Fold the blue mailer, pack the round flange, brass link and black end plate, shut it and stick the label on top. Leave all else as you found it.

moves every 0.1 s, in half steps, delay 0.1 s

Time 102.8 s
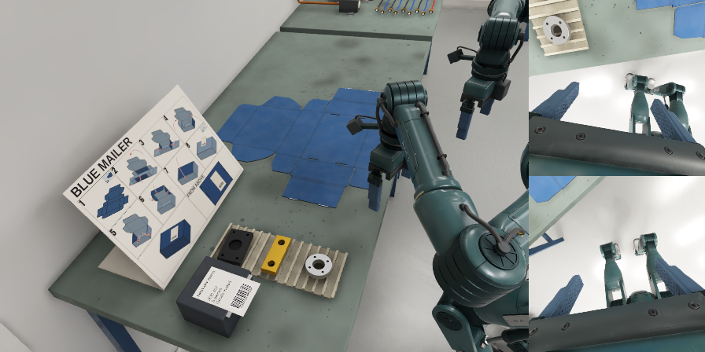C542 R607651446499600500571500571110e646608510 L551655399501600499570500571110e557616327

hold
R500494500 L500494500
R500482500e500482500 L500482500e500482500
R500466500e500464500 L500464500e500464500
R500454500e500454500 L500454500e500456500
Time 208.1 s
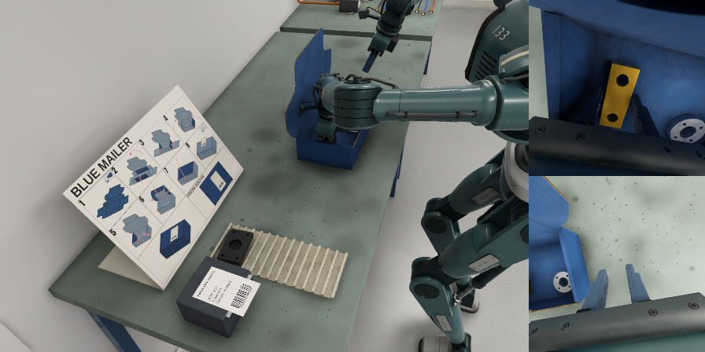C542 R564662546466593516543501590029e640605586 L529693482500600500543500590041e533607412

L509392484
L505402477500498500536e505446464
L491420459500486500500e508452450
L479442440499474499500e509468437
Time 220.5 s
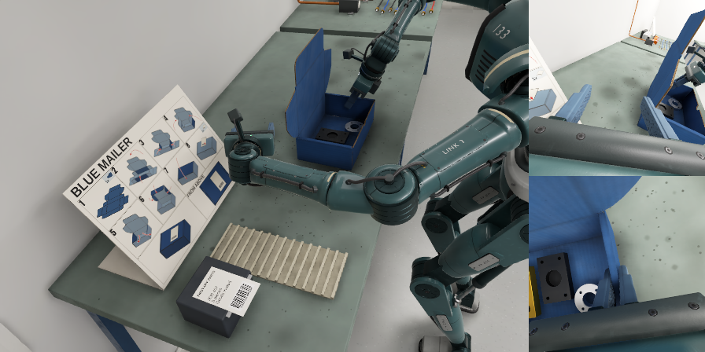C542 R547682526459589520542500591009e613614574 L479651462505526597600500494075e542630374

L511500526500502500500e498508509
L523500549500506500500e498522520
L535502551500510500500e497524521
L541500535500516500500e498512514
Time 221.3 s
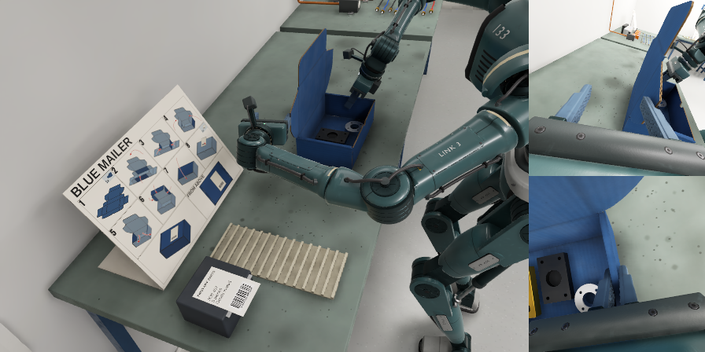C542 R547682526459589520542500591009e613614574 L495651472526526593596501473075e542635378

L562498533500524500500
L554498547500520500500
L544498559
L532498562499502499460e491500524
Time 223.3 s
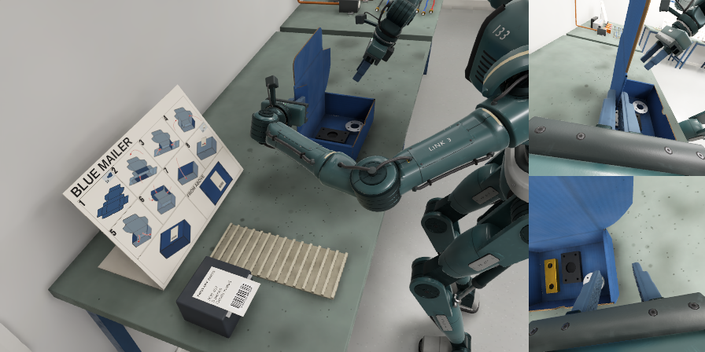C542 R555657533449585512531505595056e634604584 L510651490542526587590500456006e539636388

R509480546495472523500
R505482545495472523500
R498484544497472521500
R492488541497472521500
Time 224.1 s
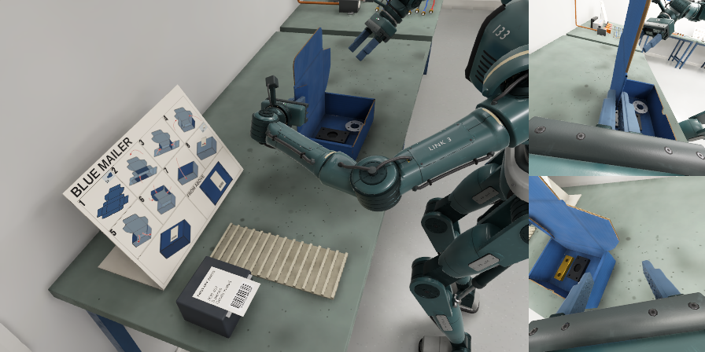C542 R552650551425562479484513598076e665610587 L510651490542526587590500456006e539636388

R459498527497472521500
R453498525498472523500
R451500523498472523500
R450500522495470523500
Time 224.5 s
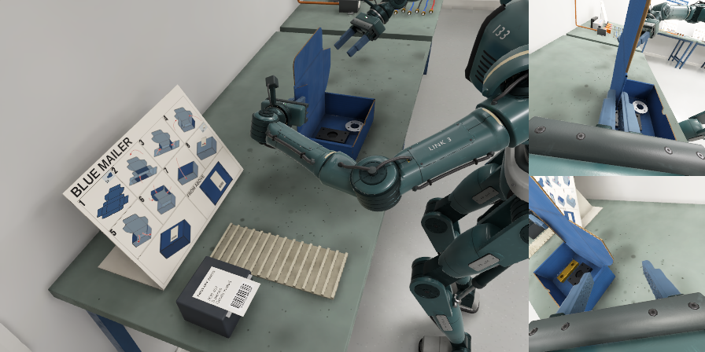C542 R543649557422549462462511592076e659614588 L510651490542526587590500456006e539636388

R449498524495470523500
R449498524497472524500
R450498522497472524500e430564482
R451498521497472524500e425570472
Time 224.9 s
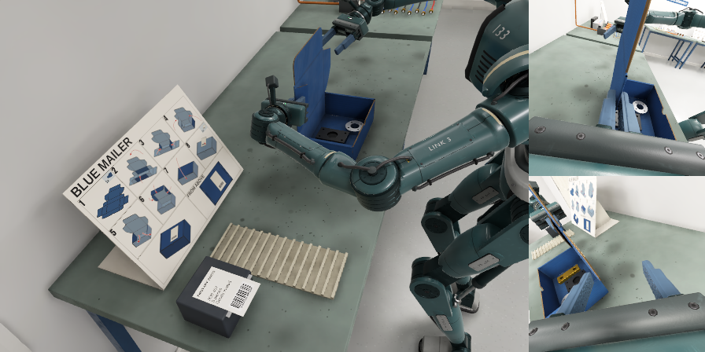C542 R532649563425534443441505581076e646626585 L510651490542526587590500456006e539636388

R470502516498482514500
hold
hold
hold
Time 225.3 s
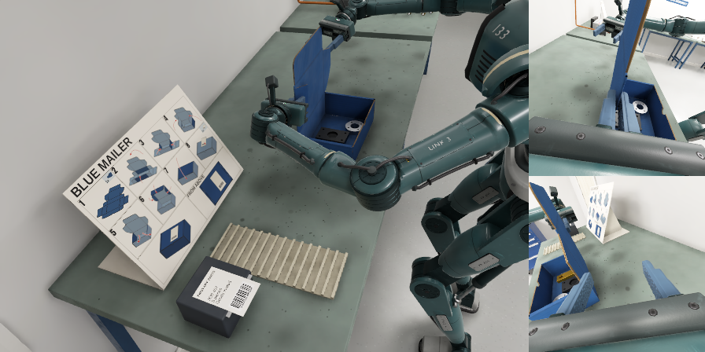C542 R527649565429526434432500573076e639631583 L510651490542526587590500456006e539636388

hold
hold
R499500501
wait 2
R488500475499498501500e487514493
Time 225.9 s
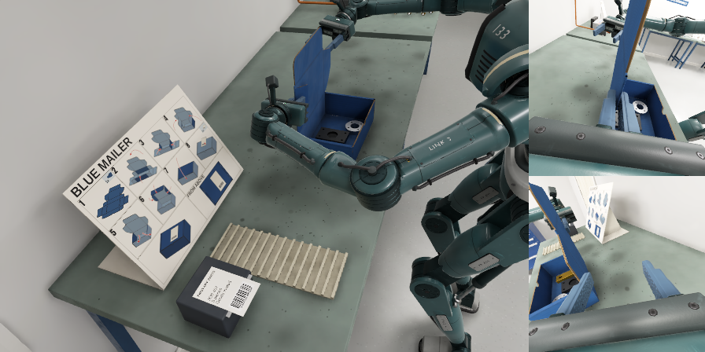C542 R526649565429527435432500574076e639631583 L510651490542526587590500456006e539636388

R475500450499494501500e474520487
R485500443500488500500
R503498449500482500500
R526500454500476500500
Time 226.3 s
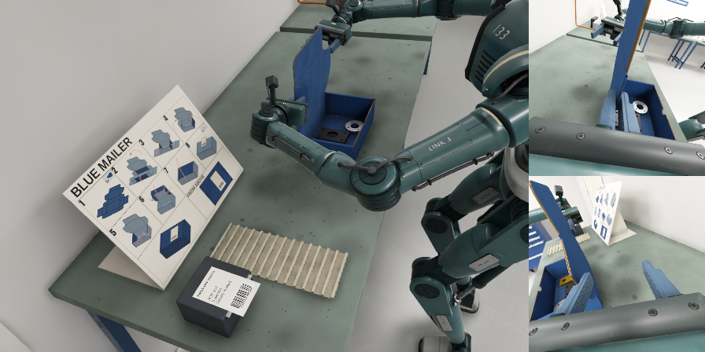C542 R524648554435526429426500567076e634634581 L510651490542526587590500456006e539636388

R542500454500470500500
R540500447500470500500
R531500439500472500500 L497500500500496500500
R517500434500476500500e481500494
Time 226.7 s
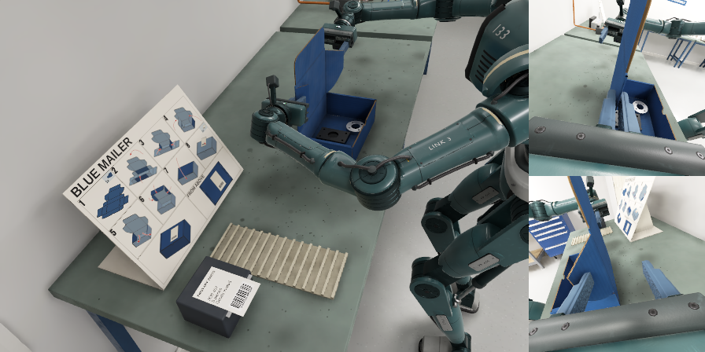C542 R531648543451526417414500551075e633635580 L511651490544526586589500455006e539636388

R503500432500482500500e474502490
R489500433500490500500e471504487
R477500439500496500460e470504486
R478500458500498500460
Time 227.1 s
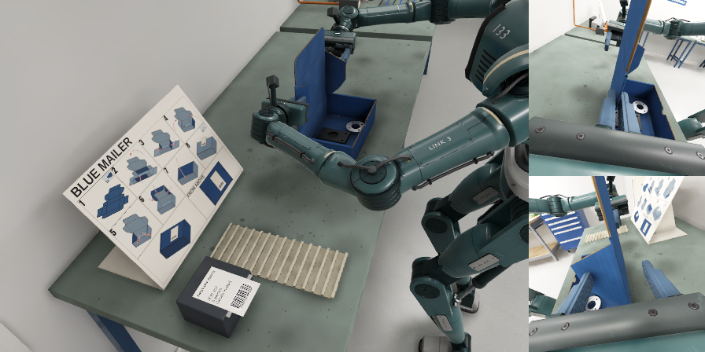C542 R529649529459526413409500542076e627635577 L511651489543526586590500455006e539636388

R485500481500500500460
R490500493500502500460
R493500496500502500460
R493500496500502500460
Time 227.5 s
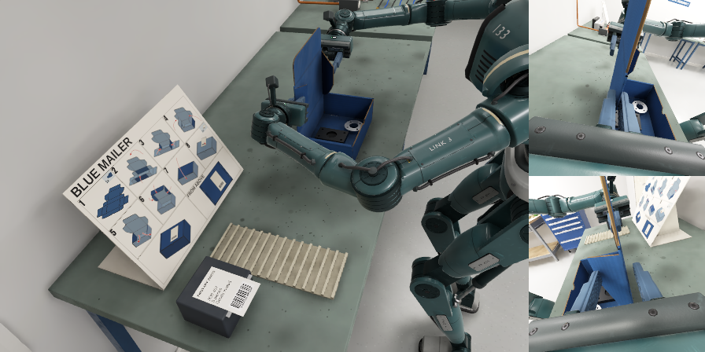C542 R527649526459526413409500542040e625636576 L510651489541526587590500457006e539636387

R490500496500500500460
R490500496
R493500493
hold
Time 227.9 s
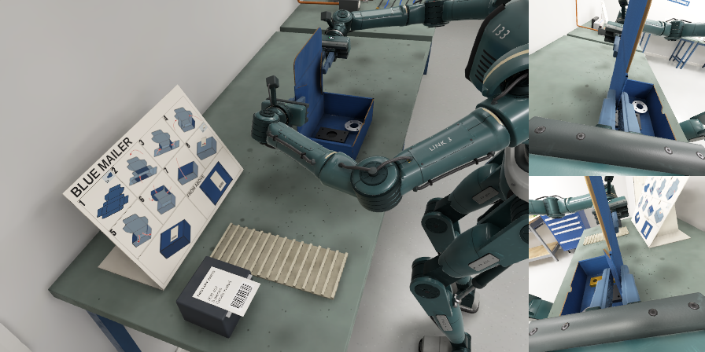C542 R525649526459526413409500542008e623636575 L510651489542526587590500456006e539636387

R501500493500502503500 L501500501500498503500
R511500488506502514500 L511502497506498514500
R522502485511502526500 L522504493513498528500
R526504483513502533500 L528506490516498533500
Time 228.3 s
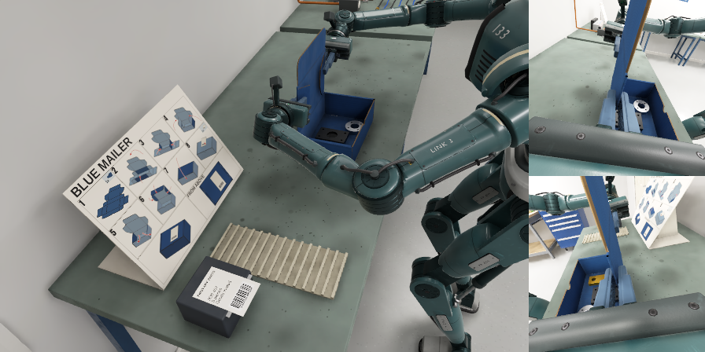C542 R528649524457526414410488542007e627637577 L513651488540526588589512456006e541638384

R526506480513502533500e540510512 L526508489516498533500e521512457
R525508482513502533500 L525512490516498533500e521510459
R525510482513500533500 L525514490517498535500
R525514482513500533500 L525516490517498535500
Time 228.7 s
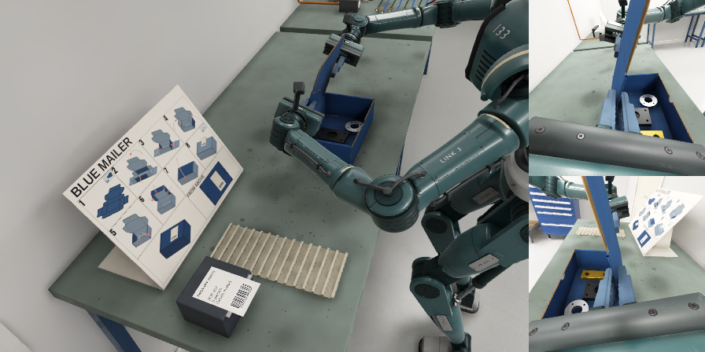C542 R534651521450525417416461539007e636640579 L519653485533524591583538459006e545640375

R523514483513500533500 L524518492516498533500
R523516483513500533500 L524520492516498533500
R523518483513500533500 L521524492516498533500
R521520484513500533500 L520526493516498533500
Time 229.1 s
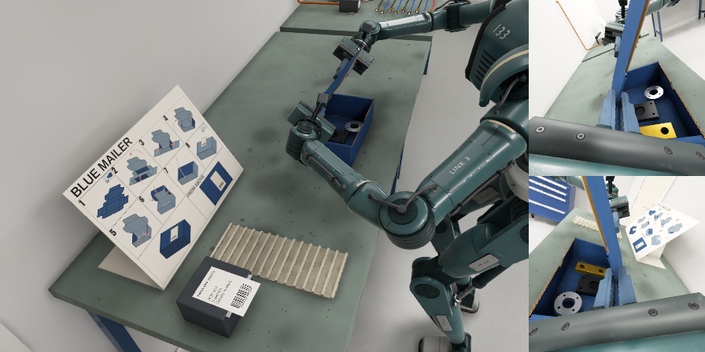C542 R539654519444521420429437532007e643644579 L524656483527521594570563466006e551645369

R519520485511500532500 L517526494516498530500
R511512488507500520500 L510518498509498519500e515512489
hold
hold
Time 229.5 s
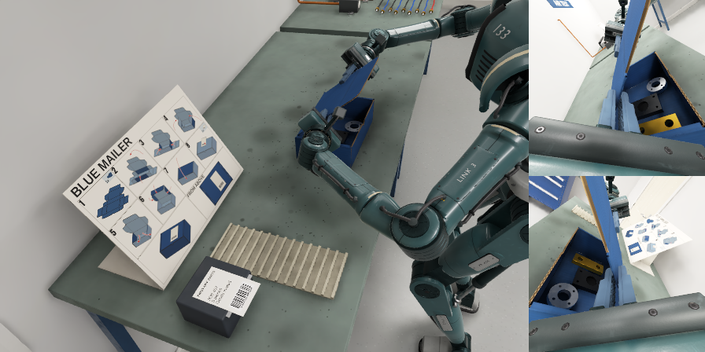C542 R542657518441519421439425528007e648648577 L527659482524518595560574470006e554647366

R498498496497500500513
R499496499
hold
R502496504
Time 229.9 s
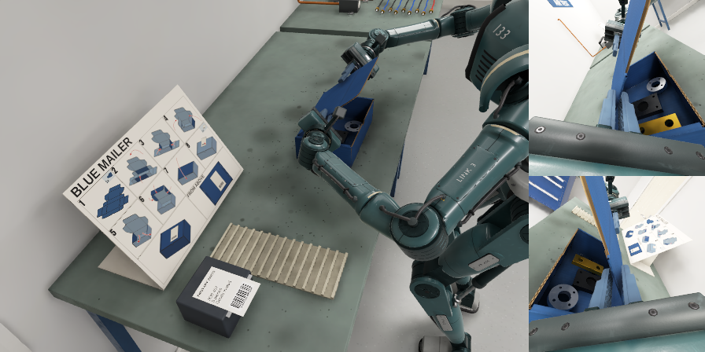C542 R541657518441518421439426528020e647648577 L527659482524518595560574470006e554647366

R521490527e525484512
R542480552e550472519
R552476561e562468518
R549476556501500499480e555464517
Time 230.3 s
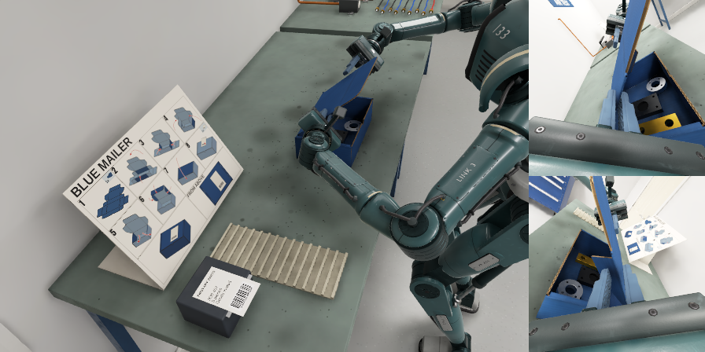C542 R551653528441518421439426528020e657643580 L527659482524518595560575471006e554647366

R514474532508506488500
R476470505515512478500
R463468490519516474500
R467470486519516474500
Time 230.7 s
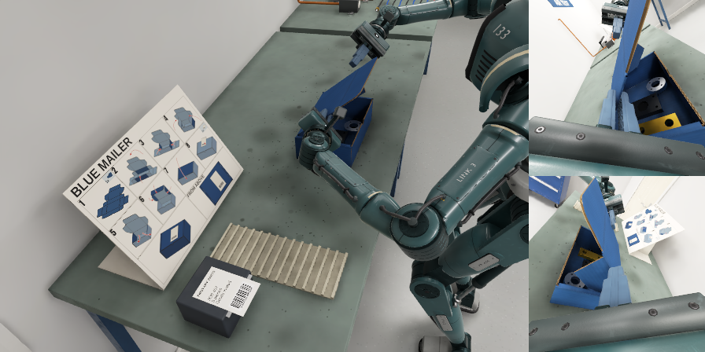C542 R548647530439533428432432527000e655633584 L527659482524518595560575471006e554647366

R476474478519516474500
R483480468520518472500
R490482461520518472500
R497484453519518474500
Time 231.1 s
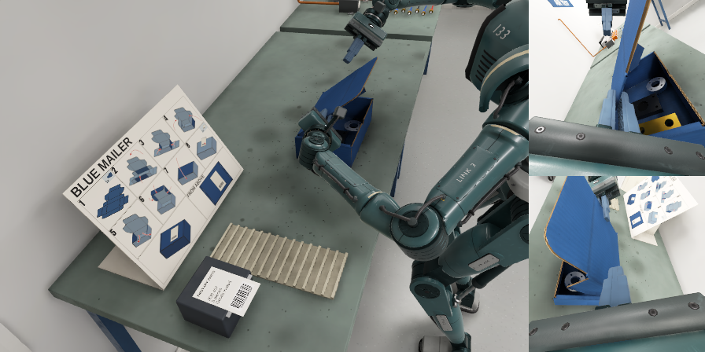C542 R544642523440555442422443527000e645624586 L527659482524518595560575471006e554647367

R498484452519518474500
R498484452519518474500
R499484453521518474500e418454477
R501486452521518474500
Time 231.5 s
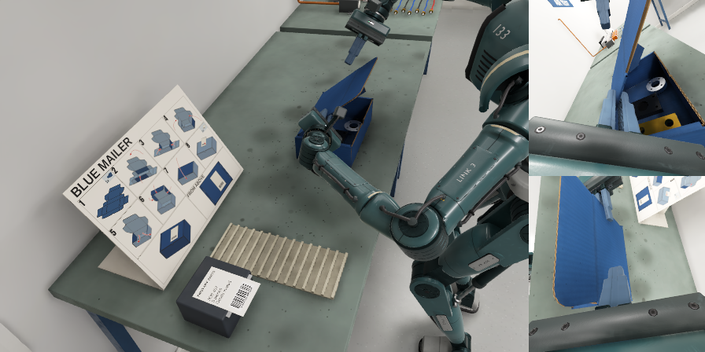C542 R544638512446574460416455530000e628616582 L527659482524518595560575471006e554647366

R499486450519518474500
R499484450519518474500
R499484450519516474500
R499486450519516474500
